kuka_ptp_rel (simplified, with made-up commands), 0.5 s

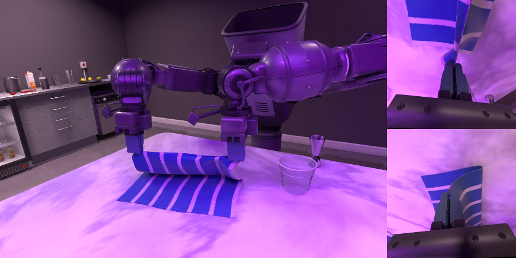R joints 128 47 -86 67 -81 84 -58, 847 -83 107, 12 2 -99, -95 -28 -12, 3. L joints 131 65 -92 89 107 -85 -23, 763 182 108, -1 0 -100, -96 -29 1, 2. Torso joints 106. Camera 1250 420 348, -77 -57 -30, -58 81 -6

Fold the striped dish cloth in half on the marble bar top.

R: PTP_REL {A1 -3.11, A2 -7.90, A3 -0.51, A4 -14.01, A5 -1.77, A6 -3.98, A7 -6.68}
R: GRIP(5.7)
L: PTP_REL {A1 -4.48, A2 -4.30, A3 -0.57, A4 -10.14, A5 -1.55, A6 2.42, A7 -6.63}
L: GRIP(5.6)
